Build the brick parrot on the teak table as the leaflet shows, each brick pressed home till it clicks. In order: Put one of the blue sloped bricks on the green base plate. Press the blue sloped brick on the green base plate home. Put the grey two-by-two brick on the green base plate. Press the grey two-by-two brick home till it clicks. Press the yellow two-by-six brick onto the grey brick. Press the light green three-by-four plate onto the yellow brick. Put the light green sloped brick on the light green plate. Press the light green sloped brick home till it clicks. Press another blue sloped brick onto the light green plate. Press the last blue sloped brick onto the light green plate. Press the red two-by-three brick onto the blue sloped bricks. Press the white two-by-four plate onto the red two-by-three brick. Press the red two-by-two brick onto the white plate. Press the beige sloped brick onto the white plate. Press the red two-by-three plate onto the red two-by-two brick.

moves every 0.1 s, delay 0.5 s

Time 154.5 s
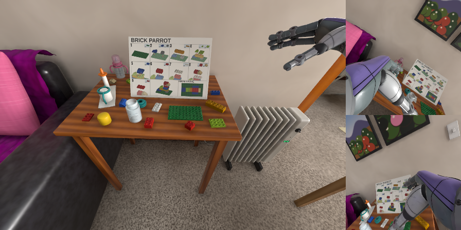C543 R562525334416549523513477596096t515488623i521606624m504606625r487607622e615559247 L409527298580539546548504413096t515512623i521394624m504394625r487393622e389579227 E497542

hold
R500497500e502494497 L500497500e497495494
R500489499e505482493 L500489499e494485485
R500480499e507471491 L500481499e492475481
R500475499501500500500e507466492 L500476499e492470483
R500476500e505468494 L500476500e493470486
R500479501e504470494 L500478501e495472487
R500486501499500500500e503476495 L500485501e498479488
Re502487496 Le499489490
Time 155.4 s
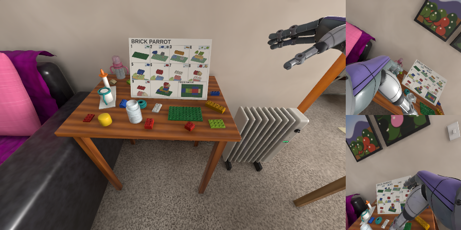C543 R562524334416549523513477596096t515488623i521606624m504606625r487607622e616559246 L409526299580539546548504412096t515512623i521394624m504394625r487393622e388579225 E497542

hold
hold
R500499500
L500500500
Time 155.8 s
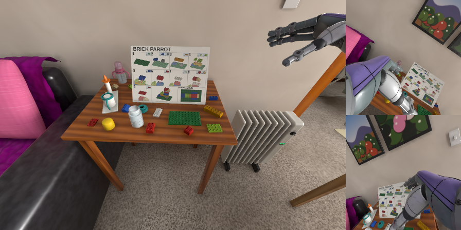C543 R562523336416549523513476596096t515488623i521606624m504606625r487607622e618554245 L409525301580539546548504412096t515512623i521394624m504394625r487393622e385575220 E497542

hold
R500499500500500501500
R498497499500499503500
R496495498499498506500e501499499
R494492498499498509500e502497497
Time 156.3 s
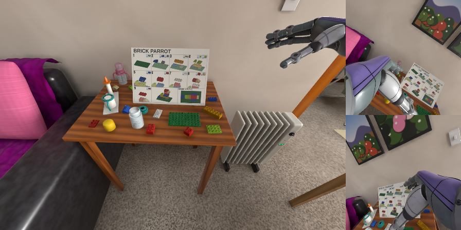C543 R562525336416549523513477597096t515488623i521606624m504606625r487607622e619552244 L409526301580539546548504413096t515512623i521394624m504394625r487393622e384574218 E497542

R493489497498497512500e501499498
R493486496497496515500e500501499
R493483495497495519500e500502498
R494480495496495522500e500502498
R497477496495495525500e500501499
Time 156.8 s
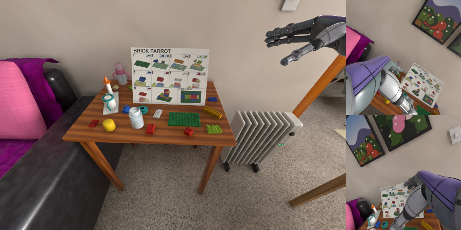C543 R561523336413544521513479597096t515488623i521606624m504606625r487607622e619552244 L409526301580539546548504413096t515512623i521394624m504394625r487393622e384574218 E497542

R501474497494495528500e500501499
R505473499492496530500e500502498
R511472501490496532500e500502498
R518472504489496535500e500502498
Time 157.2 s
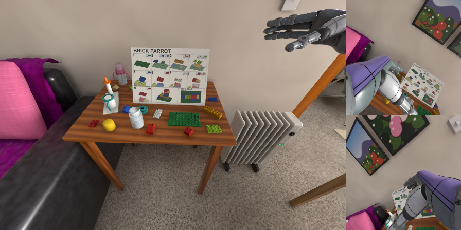C543 R557515334404522514511486598096t515488623i521606624m504606625r487607622e619552244 L409526301580539546548504413096t515512623i521394624m504394625r487393622e384574218 E497542

R525474508488497537500e500502498
R531479513486498539500e500502497
R537485517483499541500e500502497
R543493521480499542500e500502497
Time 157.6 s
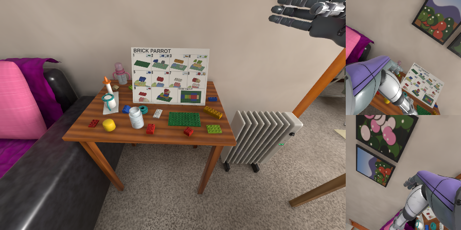C543 R558502332402482507507501600096t515488623i521606624m504606625r487607622e619552243 L409526301580539546548504413096t515512623i521394624m504394625r487393622e384574218 E497542

R545503523479499541500e500502497
R546514526478500542500e500501498
R546525528475500542500
R542536527474500541500
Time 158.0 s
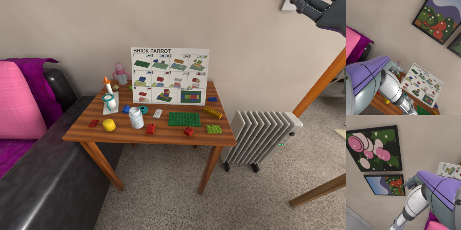C543 R571490337426434512497522598096t515488623i521606624m504606625r487607622e619553242 L409526301580539546548504413096t515512623i521394624m504394625r487393622e384574218 E497542

R537545524473500540500
R531555522471500540500e500502497
R523560517471499539500e500502498
R514564512470498538500e500501498
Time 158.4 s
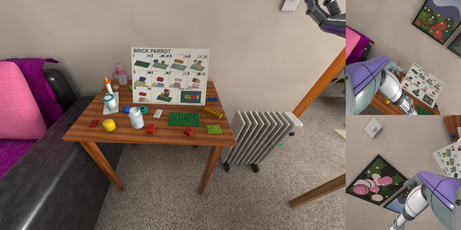C543 R592493349476411538475544586096t515488623i521606624m504606625r487607622e619553241 L409526301580539546548504413096t515512623i521394624m504394625r487393622e384574218 E497542

R509565507469499537500e501499498
R507566501467501538500e501497500
R509561495466503538500e500497503
R512551490467506537500e500496506
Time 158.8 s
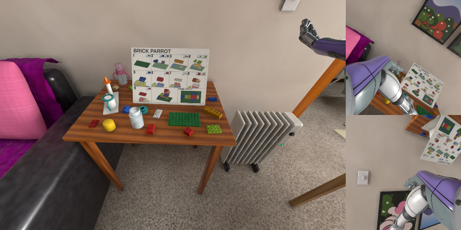C543 R609514360524434571445551566096t515488623i521606624m504606625r487607622e619554240 L409526301580539546548504413096t515512623i521394624m504394625r487393622e384574218 E497542

R513540486469509533500e500495508
R513527483473510528500e500494508
R510518481476510525500e500493508
R506514480478509522500e500494507
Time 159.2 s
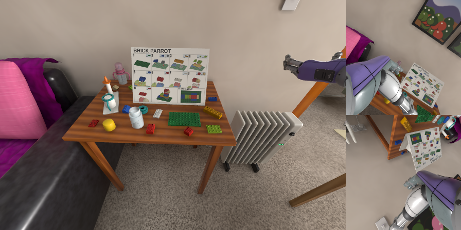C543 R614544363546493589419538544096t515488623i521606624m504606625r487607622e619554239 L409526301580539546548504413096t515512623i521394624m504394625r487393622e384574218 E497542

R503509480480507520500e500494507
R501506481482506518500e499496506
R500504483485506515500
R499502486488505512500
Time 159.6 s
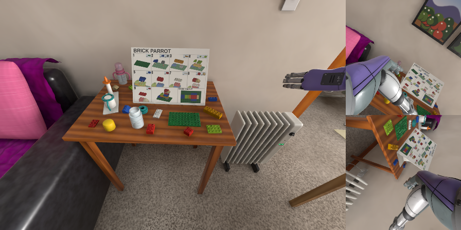C543 R620562356545552573411516543096t515488623i521606624m504606625r487607622e619552242 L409526301580539546548504413096t515512623i521394624m504394625r487393622e384574218 E497542

R499501488490503509500
R499500491493502507500
R500499494495501505500
R500500497
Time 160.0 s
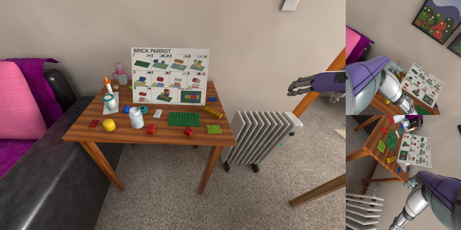C543 R620567346532581550413504550096t515488623i521606624m504606625r487607622e619550244 L409526301580539546548504413096t515512623i521394624m504394625r487393622e384574218 E497542

hold
hold
hold
Rm500499500
